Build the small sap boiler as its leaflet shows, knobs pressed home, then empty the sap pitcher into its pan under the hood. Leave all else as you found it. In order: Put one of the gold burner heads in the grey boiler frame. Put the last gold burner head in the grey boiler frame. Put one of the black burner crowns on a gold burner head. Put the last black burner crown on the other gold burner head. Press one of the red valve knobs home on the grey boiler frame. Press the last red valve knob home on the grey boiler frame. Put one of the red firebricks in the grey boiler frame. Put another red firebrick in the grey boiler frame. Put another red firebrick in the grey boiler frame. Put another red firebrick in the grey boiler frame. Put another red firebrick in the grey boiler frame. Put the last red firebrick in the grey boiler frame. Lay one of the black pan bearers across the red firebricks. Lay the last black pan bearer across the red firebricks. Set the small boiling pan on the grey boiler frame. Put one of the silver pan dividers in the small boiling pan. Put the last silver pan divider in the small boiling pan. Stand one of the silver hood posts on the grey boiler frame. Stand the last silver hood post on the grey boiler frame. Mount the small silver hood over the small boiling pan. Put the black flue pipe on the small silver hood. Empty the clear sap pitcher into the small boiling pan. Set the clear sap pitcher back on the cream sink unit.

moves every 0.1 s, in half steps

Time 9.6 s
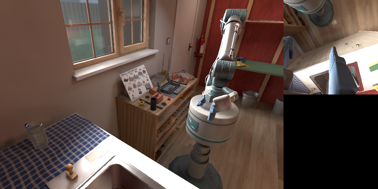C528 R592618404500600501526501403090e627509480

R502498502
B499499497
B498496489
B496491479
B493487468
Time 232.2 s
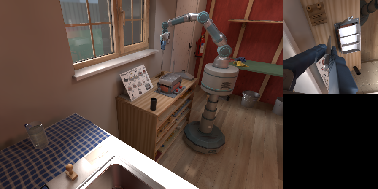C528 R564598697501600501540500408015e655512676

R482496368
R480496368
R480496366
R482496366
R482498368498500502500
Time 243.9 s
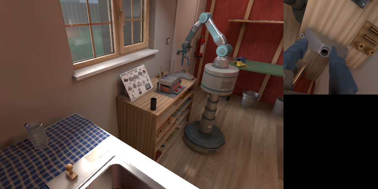C528 R640661750500600499411500546064e673515713

R530556589504534501500
R520550557504522501500
R508544527504510501500
R501532508
R500518502
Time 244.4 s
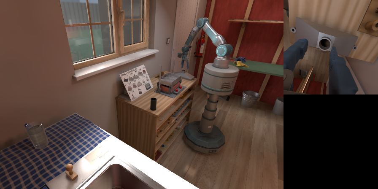C528 R645675763500600500421500561064e672527725

R502506500
R502500498500500500500
hold
hold
hold
R502498498
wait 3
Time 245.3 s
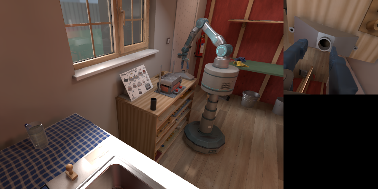C528 R645676763500600500420500561064e672528725

R498512498
R494530497
R496540497
R500540498
R505532497500500500500
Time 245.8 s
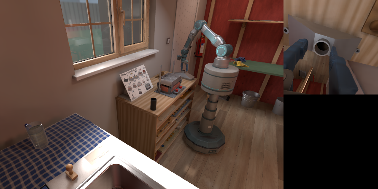C528 R644684763500600500420500561064e669534728

R505522495
R505512495
hold
hold
R502496498500500500460
R502496498500500500460
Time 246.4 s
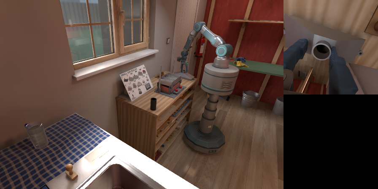C528 R644688763500600500420500561064e668537730

R502496498500500500460
R502496498500500500460
R502498498500500500490
R502498498500500500490
R502494498500500500490
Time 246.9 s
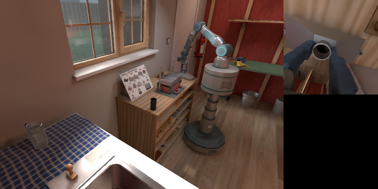C528 R644688763500600500420500561048e668537730

R502474498
R502450498
R502440498
R502446498
R502466498
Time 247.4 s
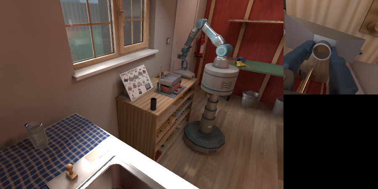C528 R644677763500600500420500561048e671529726

hold
hold
hold
hold
R502470498
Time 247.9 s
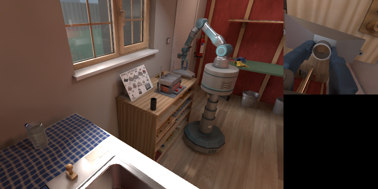C528 R644676763500600500420500561048e671528725

R502442498
R503410496
R503388496
R500372498
R502368498
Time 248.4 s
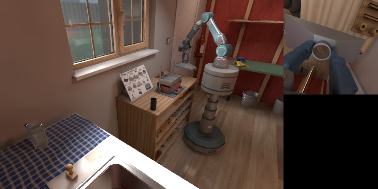C528 R644649763500600500420500561048e679513714

R502366498
R502366498
R499364496
R493366489
R480378467500492500500
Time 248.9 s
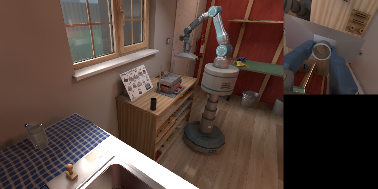C528 R643614761500600500420500560048e690499698

R465394445500480500500
R446422420500464500500
R432452404500450500500
R427476395500446500500
R426488393498450500500
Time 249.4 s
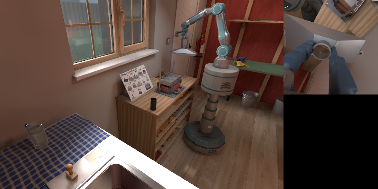C528 R626600738501600501403501524048e692493683

R426492391498452502500
R426494391498450502500
R426492389498450500500
R426494389498452500500
R424494391498452502500
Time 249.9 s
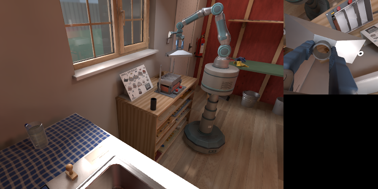C528 R606600709501600501402501479048e685494675

R426494391498450502500
R426492391498450500500
R426492391498452500500
R426494391498452502500
R426494391498452502500
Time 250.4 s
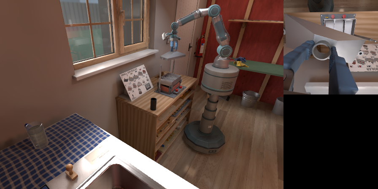C528 R585599680501600500422501437048e674498667

R431494398500454502500
R439500411500460502500
R461516442498474500500
R483532474498488500500
R497530494
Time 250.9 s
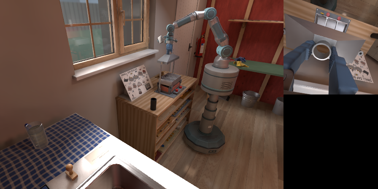C528 R574603664501600500441500419048e663504661

R502516498
R502504498
R502498498502500500500
hold
hold
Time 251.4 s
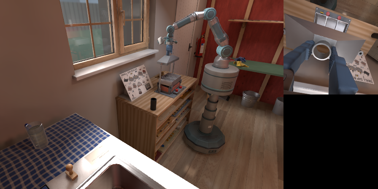C528 R574605664500600500441500419048e662504661

R502502498
R500508498502500502500
R500512498
R502510498
hold
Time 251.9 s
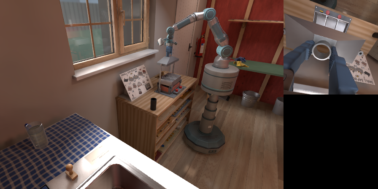C528 R573609664499600500441500419048e661505661

hold
hold
R504506499
R504518499
R502524498
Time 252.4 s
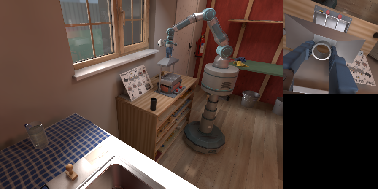C528 R574612664499600500441500419048e660505661

R502518498
R502508498
hold
hold
R502500498500500500514
R504500499500500500510
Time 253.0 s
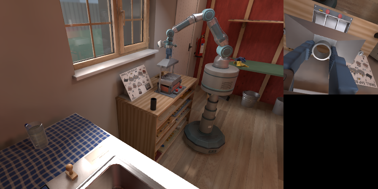C528 R573614664500600500441500419048e659506661

hold
R502498500
hold
hold
R503496496
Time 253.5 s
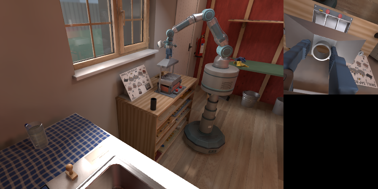C528 R573614665500600500441500419058e659506661

R501492494
R501478494
R503458496
R502444498
R502444498
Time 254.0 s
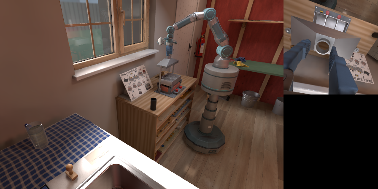C528 R573605664499600500441500419058e661504661

R502460498
R502480498
hold
hold
hold
B499501500
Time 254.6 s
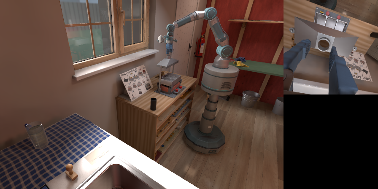C528 R573602664500600500441500419058e663504661

B494505500
R503498496 B487511500
B480518500
B474524499
B468528499
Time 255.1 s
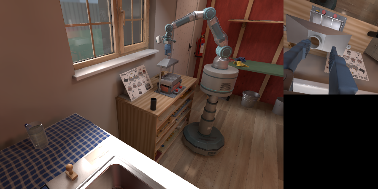C528 R567602655499600500441500419058e656504652

B463533500
B458537500
B454540499
B451543499
B449545499
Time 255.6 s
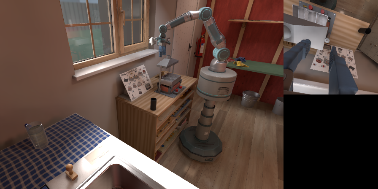C528 R549602631499600500441500420058e638504627

B448547499
B448547500
B448546500
B450544499
B452542499
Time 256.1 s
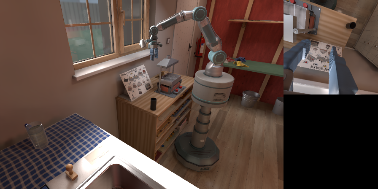C528 R526602601500600501440500420058e616503597

B456539500
B460536500
B465532499
B470527499
B476521500
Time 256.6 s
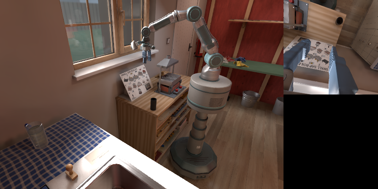C528 R510602579500600501440500420058e600503575

B482515500
B489509500
hold
hold
R504496503 B500500500
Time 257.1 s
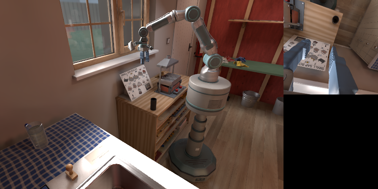C528 R506602573500600501440500420058e596503569

R505488495
R508488483500500500506
R520524472
R529570466500500500505
R532598460
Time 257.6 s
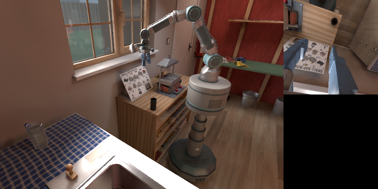C528 R510608568500600500440500420063e596503567

R532606456500498500503
R534608454
R534606454500500500505
R534606456
R534608456498500502503
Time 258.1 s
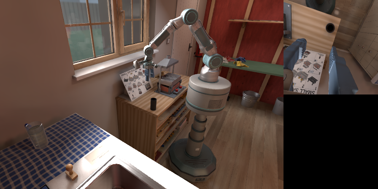C528 R518637557500600501441501420068e589509562

R534608456
R534604456
R532596460
R527586467500498500500
R517566480
